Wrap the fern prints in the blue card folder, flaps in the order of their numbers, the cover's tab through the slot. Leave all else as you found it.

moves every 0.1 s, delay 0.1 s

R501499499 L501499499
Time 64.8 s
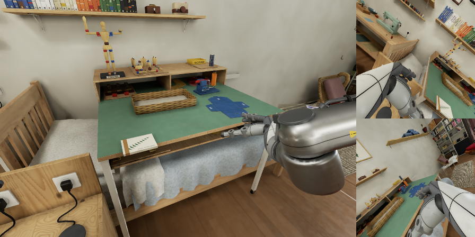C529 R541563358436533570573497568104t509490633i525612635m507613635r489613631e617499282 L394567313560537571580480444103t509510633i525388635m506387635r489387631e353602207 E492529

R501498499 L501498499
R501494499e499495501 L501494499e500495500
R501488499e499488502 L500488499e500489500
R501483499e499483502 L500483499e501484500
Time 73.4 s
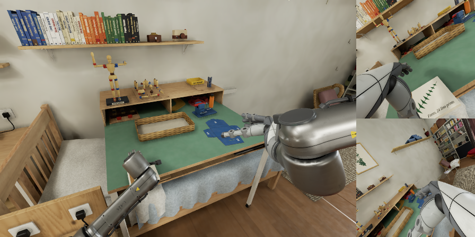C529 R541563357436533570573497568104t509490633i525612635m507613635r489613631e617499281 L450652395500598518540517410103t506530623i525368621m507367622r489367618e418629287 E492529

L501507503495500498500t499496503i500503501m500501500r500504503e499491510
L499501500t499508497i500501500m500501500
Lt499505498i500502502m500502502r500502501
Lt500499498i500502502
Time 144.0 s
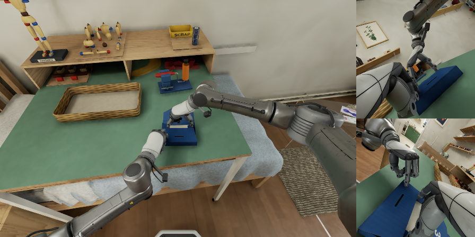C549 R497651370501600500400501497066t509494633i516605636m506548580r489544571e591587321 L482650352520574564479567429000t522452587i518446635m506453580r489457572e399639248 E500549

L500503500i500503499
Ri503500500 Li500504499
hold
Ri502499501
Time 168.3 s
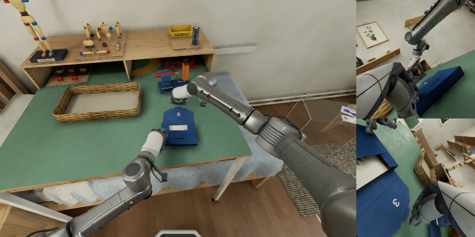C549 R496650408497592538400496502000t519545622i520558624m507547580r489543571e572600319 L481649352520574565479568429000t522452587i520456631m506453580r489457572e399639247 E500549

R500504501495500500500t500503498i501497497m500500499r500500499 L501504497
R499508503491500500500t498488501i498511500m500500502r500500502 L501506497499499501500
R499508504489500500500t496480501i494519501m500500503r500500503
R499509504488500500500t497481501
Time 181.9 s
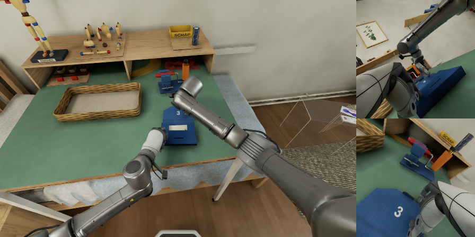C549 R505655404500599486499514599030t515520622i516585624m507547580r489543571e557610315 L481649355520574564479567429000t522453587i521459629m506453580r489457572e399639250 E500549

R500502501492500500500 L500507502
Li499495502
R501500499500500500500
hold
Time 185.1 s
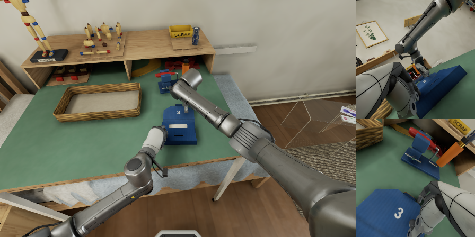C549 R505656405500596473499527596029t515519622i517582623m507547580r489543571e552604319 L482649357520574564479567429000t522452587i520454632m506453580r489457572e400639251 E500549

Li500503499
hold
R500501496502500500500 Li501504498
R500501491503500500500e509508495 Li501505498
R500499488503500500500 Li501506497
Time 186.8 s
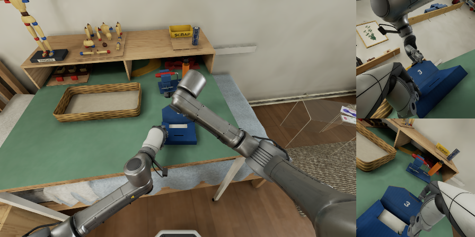C549 R502634379500600491494509599022t516527622i516582623m507547580r489543571e566617308 L481649357520574564479567429000t522452587i521455632m506453580r489457572e400639251 E500549

R492511465505496500500t500511497i502486496m500500496r500500497 Li500506497
R493518470508496500500t501513497i502487497m500500497r500500497
R494522475510495501500t498492502i499504503m500500504r500500503 Li497504497
R495524481512496502500t498492502i499504504 Li497504497
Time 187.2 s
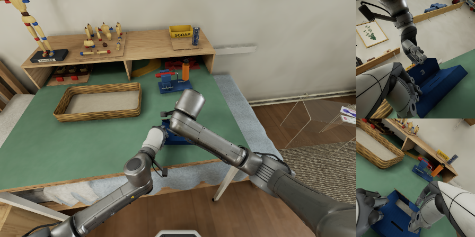C549 R498638365501600500489500599008t517535620i518570620m507548575r489543567e570625299 L481649357519574564479567429000t522454587i523455632m506453580r489457572e400639251 E500549

R495524487512498502500t499492502i499504504 Li497503498
R497516493507499501500i499503502 Li498501499
Rt500500501
R500502500500500500500t500502499 Li499502499
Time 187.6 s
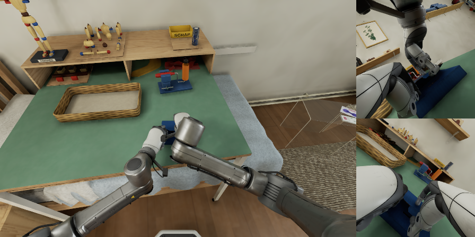C549 R496646360498599516486484598019t516526623i517575625m507547580r489543571e574631288 L482649357520574564479567429000t522452587i519454632m506453580r489457572e400639251 E500549

R501500501
Ri500499500 Li499503499
Li500504498
R500501500e502498503
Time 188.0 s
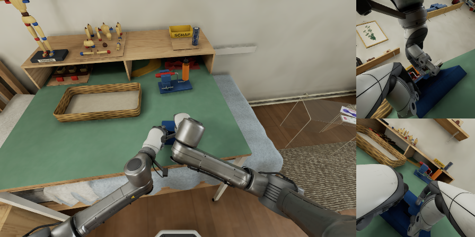C549 R496646360498599516486484598018t516528622i517575625m507547580r489543571e574631288 L482650357520574564479567429000t522452587i519453632m506453580r489457572e400639251 E500549

R500503502499500500500i500498499 Li500505498
R500505505 Li500505498
R499505506501500500500
R499504505503500500500t500501500 Li500505497
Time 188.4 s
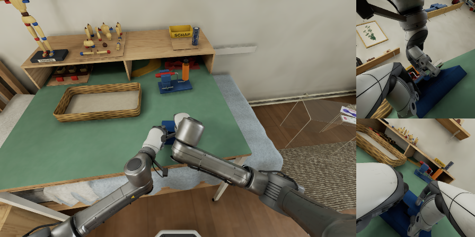C549 R496647361498599515486485598017t516527622i518573623m507547580r489543571e575630289 L482649357520574564479567429000t522452587i519454632m506453580r489457572e400639251 E500549

R500504503501500500500t500502500
R500504502
R500503501499500500500t501503500i500501501
Rt501504499
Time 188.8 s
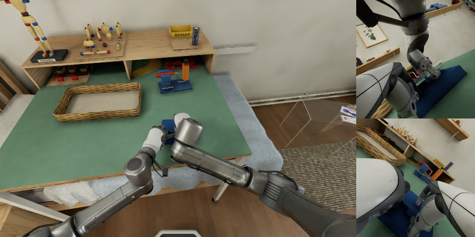C549 R496649363498598517486483597018t516526623i518573623m507547580r489543571e575630289 L482649357520574564479567429000t522452587i519453632m506453580r489457572e400639251 E500549

Li501506497
Ri500500501 Li501507497
Rt501504499
R500501500 Li501508497
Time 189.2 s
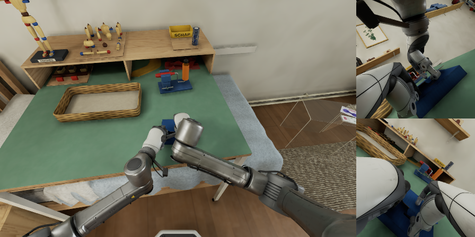C549 R496649363498599517486483597018t516526623i517574623m507547580r489543571e575630289 L482649357520574564479567429000t522452587i520454632m506453580r489457572e400639251 E500549

Rt501505499i500499501
Rt501505498
Li502508496
Rt501505498i500498500
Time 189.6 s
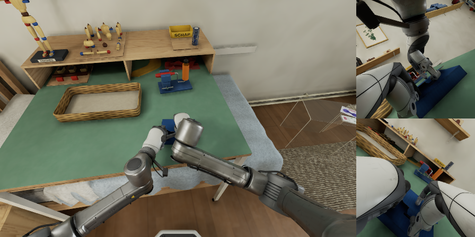C549 R496649363498599517486483597018t516527623i517575624m507547580r489543571e575630289 L482649357520574564479567429000t522453587i520454632m506453580r489457572e400639251 E500549

Ri500497500 Li502507496
Rt501506498 Li501505497
R500500498i500496499 Li500504498
R500500492500500500500
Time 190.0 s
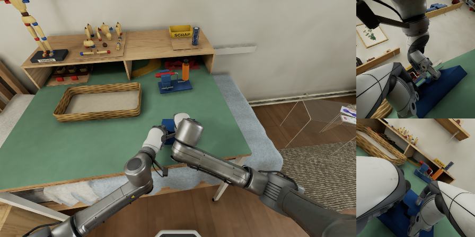C549 R496649363498599517486483597019t516527623i517575624m507547580r489543571e575630289 L482649357520574564479567429000t522452587i520454632m506453580r489457572e400639251 E500549

R500500488i501495499 Li501505497
R500499493494500499500 Li501506497
R500498500489500498500t500501500
R500497506492500499500t499497501i500499499
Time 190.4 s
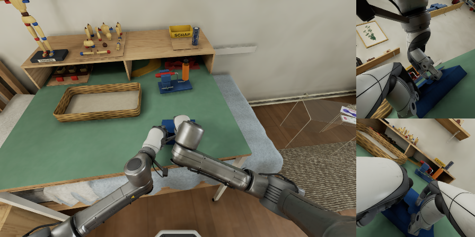C549 R496649360498599516486484598012t517532621i518572624m507547580r489543571e574631288 L482649357520574564479567429000t522452587i520453632m506453580r489457572e400639251 E500549

R500499508t499496501 Li501507497
R501499508 Li501507497
R500500506501500500500i500502501
hold
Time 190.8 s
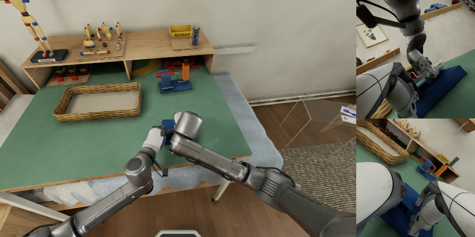C549 R496649362499600507486493599014t516529622i518570623m507547580r489543571e572629291 L482649357520574564479567429000t522452587i520454632m506453580r489457572e400639251 E500549

Ri499503501
hold
Ri499503501
R501500500
hold
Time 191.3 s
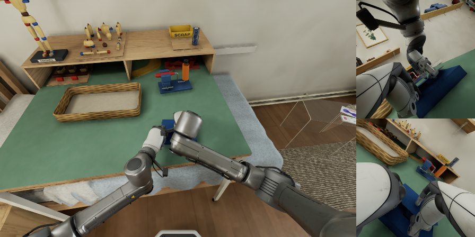C549 R496649363499600508486492599016t516528622i517573624m507547580r489543571e572629292 L482649357520574564479567429000t522452587i520454632m506453580r489457572e400639251 E500549

hold
Li501506497
R500501499502500500500
R500503498503500500500
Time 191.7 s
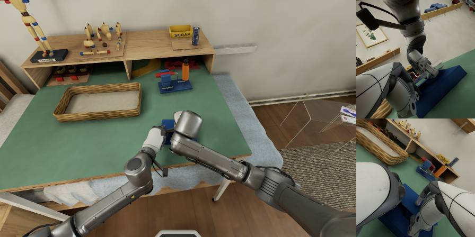C549 R496649363499600508486492599017t516528622i517574624m507547580r489543571e572629292 L482649357520574564479567429000t522452587i520454632m506453580r489457572e400639251 E500549

R500503498504500501500
R500503498503500501500
hold
R501501500501500500500
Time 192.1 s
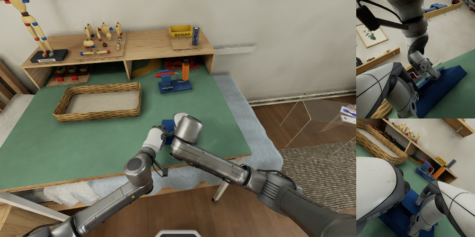C549 R496650363498599513486487598017t516528622i517574624m507547580r489543571e573630289 L482649357520574564479567429000t522452587i520454632m506453580r489457572e400639251 E500549

Ri500499500
hold
hold
R500500498496500499500t500500501e499497506
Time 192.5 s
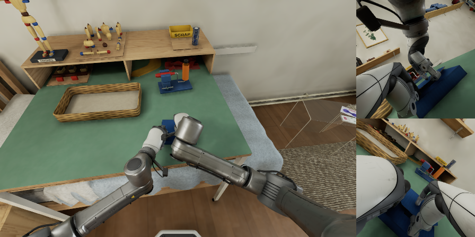C549 R496650363498599514486486598017t516528622i517574624m507547580r489543571e574631289 L482649357520574564479567429000t522452587i520454632m506453580r489457572e400639251 E500549

R500500496492500499500e497495509
R500500495490500499500i500499499
R500500496490500499500
R500501497489500498500
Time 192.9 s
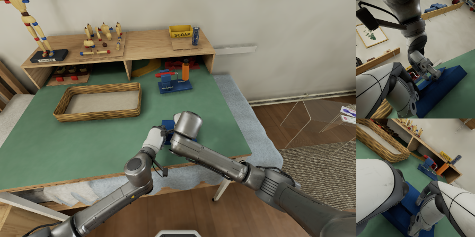C549 R496650361500600502486498599016t516528623i517573623m507547580r489543571e572629291 L482649357520574564479567429000t522452587i520454632m506453580r489457572e400639251 E500549

R499502497490500498500t500500499
R499501498494500499500
Ri500500501
R501501499
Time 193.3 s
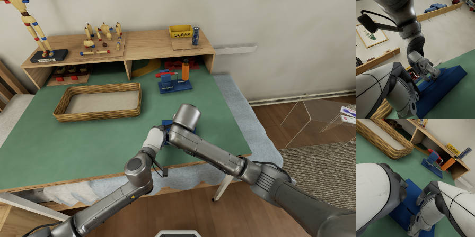C549 R496651360502600491486509599016t516528622i518573622m507547580r489543571e569628294 L482649357520574564479567429000t522452587i520454632m506453580r489457572e400639251 E500549

hold
R501499499i499501501 L500503499
R503487498 L499494499
R506474497t500498500i499503501 L497483498e491495509
R515470497504500501500t499494500i499506500 L495476497e488492511
R525474498508499501500t498491501i499508500 L490476497499499500500i498493503e487491510
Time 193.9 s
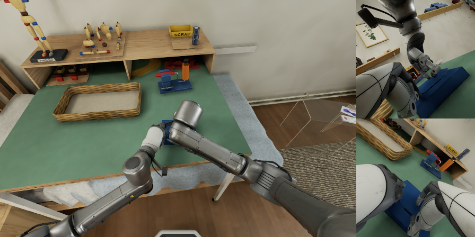C549 R497645359501600491486509599017t516528622i517574624m507547580r489543571e570626295 L481646357519574564478567429000t522452587i521459630m506453580r489457572e398637252 E500549

R537481499512499502500t498489504i499510503 L481479500497498501500i498491504
R546487500516499503500t498489507i500511507 L473482504495497502500i498491504
R550489500518499503500t497489509i500508508e553500467 L467484506494496502500i499495502
R551490500518499503500t497487508i500509508e553497463 L464486506493496502500
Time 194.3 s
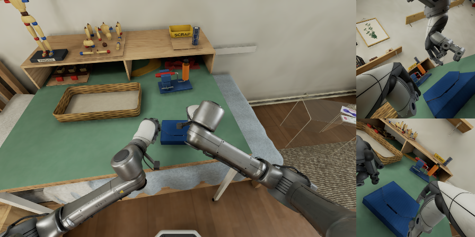C549 R512636360498600509484491598035t514516626i516587628m507547580r489543571e585627289 L472637357517577561480563425000t522452587i519450634m506453580r489457572e390633256 E500549

R550490500518499503500t498493505i500506505e550496458 L463487506493496502500
R550490500518499503500t499497501e545494454 L463487507494496502500
R551490501518500503500t500499500e541493450 L462487507494495502500
R547491501517500502500t500501500 L465487506494495502500
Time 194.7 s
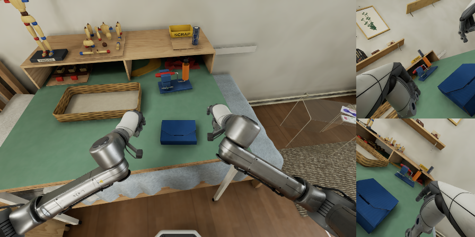C549 R534631361494594534484465592050t511505634i516596635m507547580r489543571e607625271 L456632360512584554482555418000t522452587i519448634m506453580r489457572e377623260 E500549

R529496500511499501500 L479492503
R510500499t500501500
hold
R500500500
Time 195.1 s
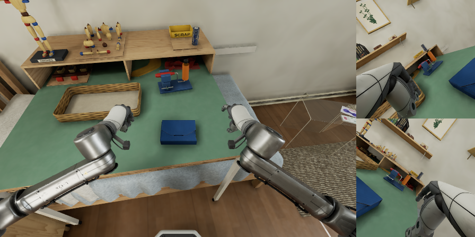C549 R546629363491587549484450585050t511506634i516596636m507547580r489543571e616623258 L446629362508587549485550415000t522452587i519448634m506453580r489457572e370617261 E500549

hold
L501499498500500500500
hold
L500499499
